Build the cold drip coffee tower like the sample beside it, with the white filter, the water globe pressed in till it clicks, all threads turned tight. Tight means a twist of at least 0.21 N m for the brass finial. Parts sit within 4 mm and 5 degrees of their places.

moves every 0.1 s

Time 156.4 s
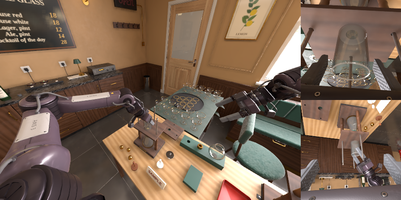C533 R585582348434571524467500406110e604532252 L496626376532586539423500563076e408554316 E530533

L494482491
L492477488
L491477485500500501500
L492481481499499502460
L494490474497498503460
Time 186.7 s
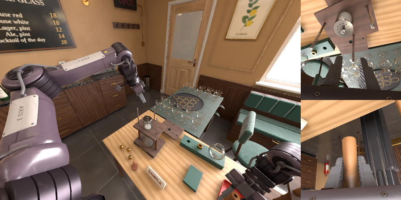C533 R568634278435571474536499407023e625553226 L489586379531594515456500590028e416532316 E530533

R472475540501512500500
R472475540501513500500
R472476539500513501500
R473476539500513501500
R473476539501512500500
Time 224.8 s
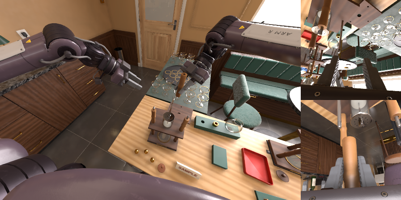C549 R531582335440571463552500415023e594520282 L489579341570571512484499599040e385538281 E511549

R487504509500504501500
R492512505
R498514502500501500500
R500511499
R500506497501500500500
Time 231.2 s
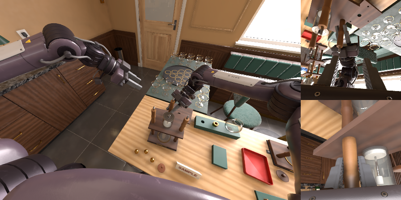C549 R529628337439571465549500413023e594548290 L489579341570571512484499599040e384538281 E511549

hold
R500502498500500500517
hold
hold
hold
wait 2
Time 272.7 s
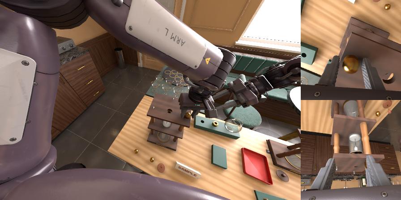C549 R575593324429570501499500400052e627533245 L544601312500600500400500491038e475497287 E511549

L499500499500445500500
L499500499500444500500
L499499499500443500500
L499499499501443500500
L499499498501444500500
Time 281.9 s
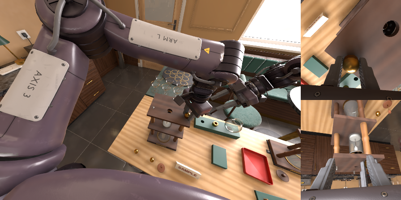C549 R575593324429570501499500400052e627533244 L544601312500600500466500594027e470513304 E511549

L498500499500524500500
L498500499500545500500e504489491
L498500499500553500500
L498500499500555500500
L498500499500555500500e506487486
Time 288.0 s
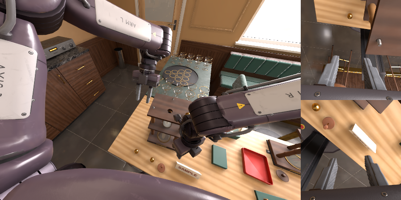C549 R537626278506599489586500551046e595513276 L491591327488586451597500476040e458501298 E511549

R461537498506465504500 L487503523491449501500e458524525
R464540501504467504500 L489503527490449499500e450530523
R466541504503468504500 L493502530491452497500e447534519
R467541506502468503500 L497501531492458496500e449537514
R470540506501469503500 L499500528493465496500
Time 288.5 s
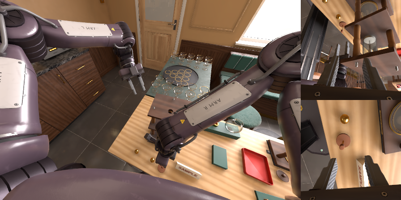C549 R518649279504600498537500593046e569526293 L488593344540576448579499561040e430518308 E511549

R472539507501471503500 L500500523495472496500
R476535506501474503500e478535510 L502500517497479497500
R480530504501479502500e493540509 L502499511498486498500
R486527502501484502500e497539506 L502499506499492499500
R490524501500489501500e499533503 L502499501500497499500
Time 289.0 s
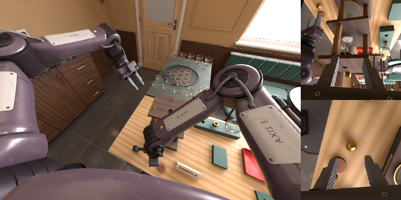C549 R506667282501600500497500600046e558545298 L487592352558571459557500582040e416530308 E511549

R494519500500494501500e502527502 Le502500501
R497513499500497501500e505520501
R500508500e503511500
Re502505500
hold
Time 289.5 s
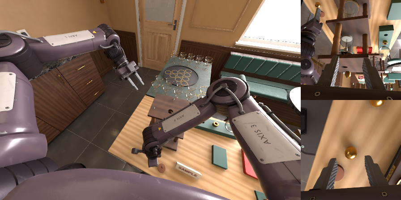C549 R505673282500600500492500600046e558555299 L487593352558571459558500582040e415530308 E511549

hold
hold
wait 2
R502500499 L503499498
L504499497
hold
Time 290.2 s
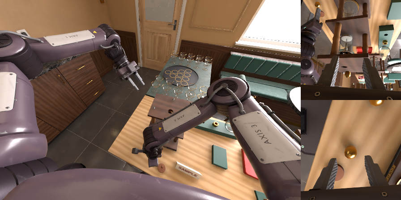C549 R505673282500600500492500600046e559555299 L488593351558571459558500582040e416530308 E511549

L501499498
R501499499
hold
R501502499
R502507499e504509500
R502513499e506518499
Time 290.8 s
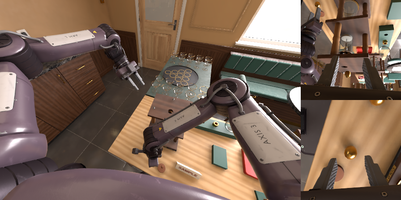C549 R505674283500600500492500600046e559556299 L488592351558571459558500582040e416530308 E511549

R501520499e506525498
R501522499e506529496
R501519498e506525496
R501514499e502515497
R501510499
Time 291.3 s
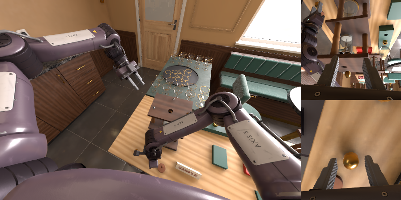C549 R506684282500600500492500600046e562568297 L488592351558571459558500582040e415530308 E511549

R500507499
R500503499
hold
R501499499501500500460
R501499499501500500460
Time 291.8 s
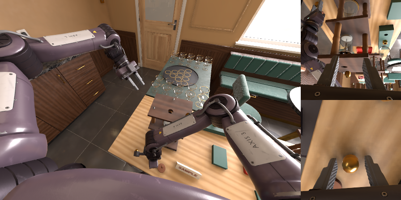C549 R506686282500600500492500600046e561570297 L488593351558571459558500582040e416530308 E511549

R500499499500500500460
R500499499
hold
R501500499500500500469
hold
hold
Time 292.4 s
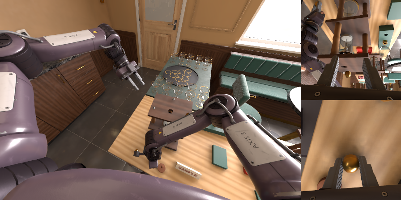C549 R506686282500600500492500600027e561570297 L488593351558571459558500582040e416530308 E511549

hold
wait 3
R501494499
R501486499
R500475499500498500500
R501466499500497500500
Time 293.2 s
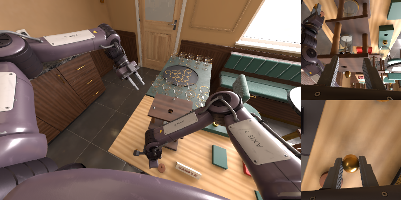C549 R506680282500600500491500600027e562566298 L488593351558571459558500582040e415530308 E511549

R503457501500495500500
R504450502500493500500
R504448502500492500500
R505448503500491500500
R506447505500491500500
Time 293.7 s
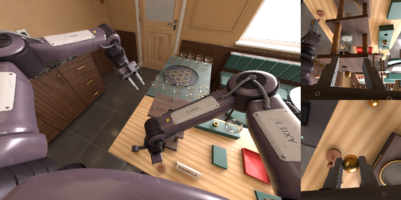C549 R507653284500600500478499598027e569547298 L488593351558571459558500582040e415530308 E511549

R506447505500491500500
R507447505500491499500
R507448506500491499500
R507448507500490500500
R507449508500490500500e515461480
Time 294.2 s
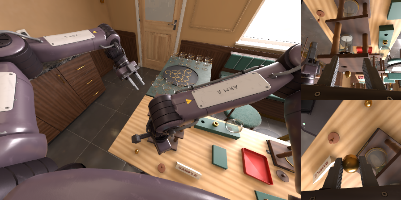C549 R511624288500600501461499592027e579528291 L488593351558571459558500582040e415530308 E511549

R508449511500491500500e512457475
R509450514499490500500e513466476
R512454520499490500500e511470475
R514459527500490500500e507471474
R516467533500490500500e503480481
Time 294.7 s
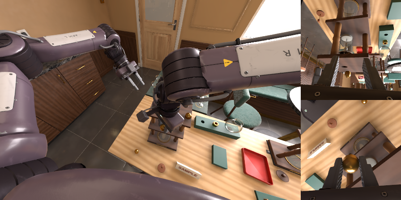C549 R516597299500600500444500583027e586507277 L488593352558571459558500582040e415530308 E511549

R518475538500491500500e500489490
R520484543501491500500e495493496
R520491546501491500500e487489496
R520494546501492500500e483491499
R519495543501492500500
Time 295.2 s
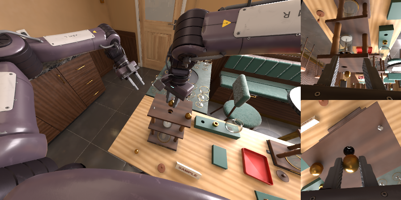C549 R526589323500600500431500572027e582501273 L488593351558571459558500582040e415530308 E511549

R516498536501493500500
R513502529501495500500
R510510519500496499500
R506515511
R503514504501499500500
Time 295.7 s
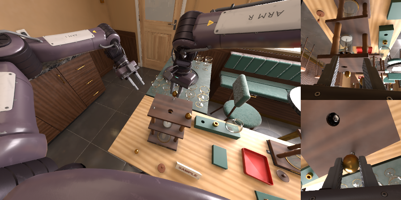C549 R532592338501600500424501565027e577504277 L488592351558571459558500582040e415530307 E511549

R501511499
R501505498
hold
hold
hold
R501502499
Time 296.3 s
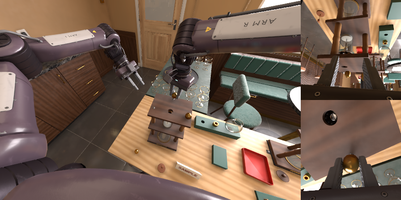C549 R532595339500600500424500565027e577505278 L488592351558571459558500582040e415530307 E511549

R501505499
R501505499
R501505498
R501505498
R501504498
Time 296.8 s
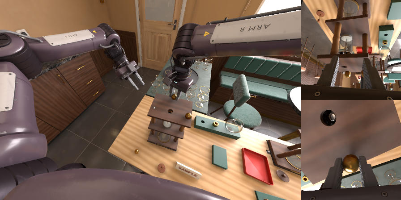C549 R532599339500600500424500565027e578507280 L488592351558571459558500582040e415530307 E511549

R501502498
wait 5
R502499498
hold
hold
R501501498
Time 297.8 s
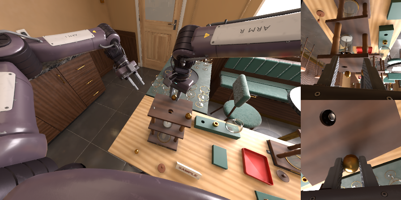C549 R533600339500600500424500565027e578507280 L488592351558571459558500582040e415530307 E511549

R501503498500504500500
R501502498500524500500
R501502498500546500500
R501502497500556500500
R501502497500557500500
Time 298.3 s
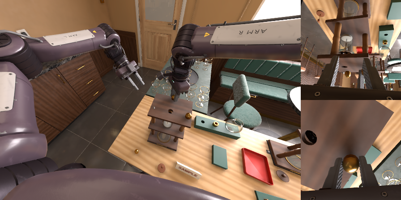C549 R533600339501600500482500598027e580511282 L488592351558571459558500582040e415530307 E511549

R501502497500557500500e501507505
R501502497500557500500e498503503
R501502498500557500500e498503503
R501502498500557500500e498502502
R501502498500557500500e498504503
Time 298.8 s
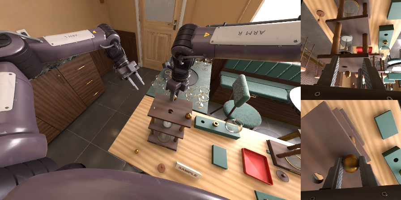C549 R532600339500600500579500561027e581513283 L488593351558571459558500582040e415530308 E511549

R501502498500557500500e498503502
R501502498500558500500e498501502
R501502498500558500500e498502503
R501502498500557500500e498502502
R501502498500557500500e499504503
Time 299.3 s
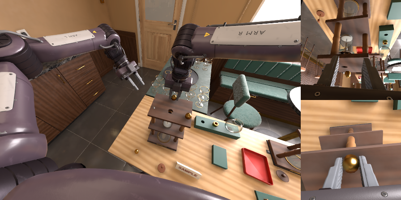C549 R532600339500600500595500468027e581513283 L488593351558571459558500582040e415530308 E511549

R501502498500557500500e498503502
R501502498499558500500e498503502
R501502498499558500500e498503503
R501502498500557500500e499502502
R502502498500557500500e499504503
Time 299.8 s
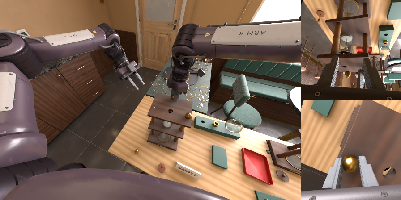C549 R532600339499600500505500400027e581513283 L488592351558571459558500582040e415530308 E511549

R502502498499557500500e498503503
R502502498499557500500e497501502
R502502498500558500500e497501502
R502502498499558500500e497502502
R502502498499553500500e498504503
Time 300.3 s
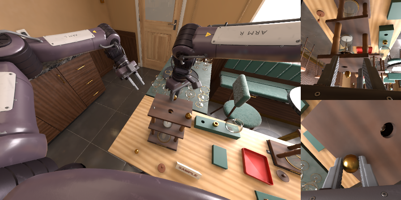C549 R532600339499600500414500449027e582513283 L488592351558571459558500582040e415530308 E511549

R502502498500533500500
R502502498500512500500
hold
hold
R502502498500500500511
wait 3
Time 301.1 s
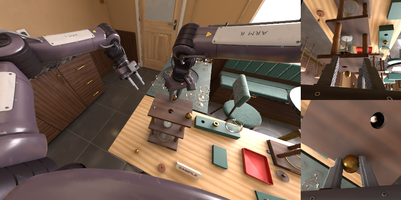C549 R533600339499600501406500466027e583514283 L488592351558571459558500582040e416530308 E511549

hold
R500501498500500500500
R499499498500487500500
R500499498500464500500
R501499498500450500500e490488496
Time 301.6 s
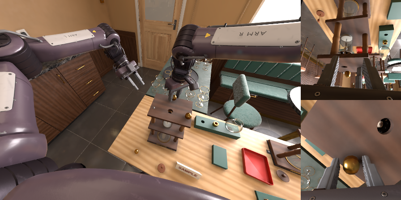C549 R532601339500600500417500444038e581513283 L488592351558571459558500582040e415530307 E511549

R501499498500445500500
R501499499500445500500
R501500499500445500500e488489495
R501499499500445501500
R500499498500444501500
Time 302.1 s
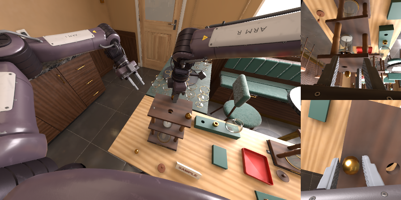C549 R532601339500600499509499400038e576505279 L488592351558571459558500582040e415530307 E511549

R501499498501444500500e493495498
R501499498501444500500e497500501
R501499498500445500500e498502503
R501499499500445501500e498502503
R501500499500445501500e497501502
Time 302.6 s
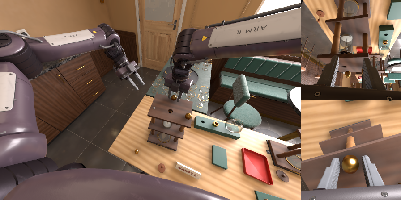C549 R532601339500600499592500461038e575504278 L488593351558571459558500582040e415530308 E511549

R501500498500445500500e497502502
R500499498500444500500e497502502
R501499499500444500500e498502502
R501499499500444500500e498501501
R501499498500445501500e499501502
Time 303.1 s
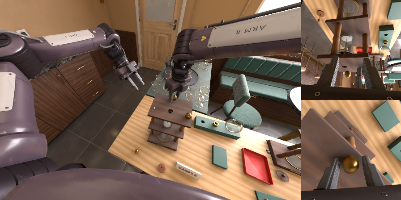C549 R533600339501600500579500562038e574503278 L488592351558571459558500582040e415530307 E511549

R501499498500445501500e499501501
R501499499500444501500e497500501
R501499499500444500500e497501502
R501499499501445500500e499503503
R501499498500458500462
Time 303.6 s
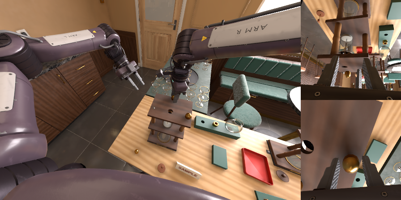C549 R533600339501600500484500599038e574503277 L488593351558571459558500582040e415530308 E511549

R501499498500480500500
hold
hold
hold
hold
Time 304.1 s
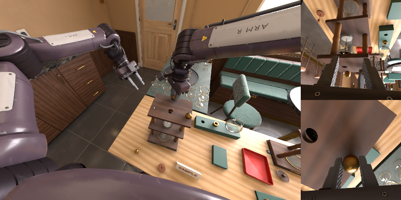C549 R533600339501600500466500594027e573502277 L488592351558571459558500582040e415530307 E511549

R501500498500513500500
R501500498500536500500
R501500498500552500500
R501500498500556500500
R501500498500556500500
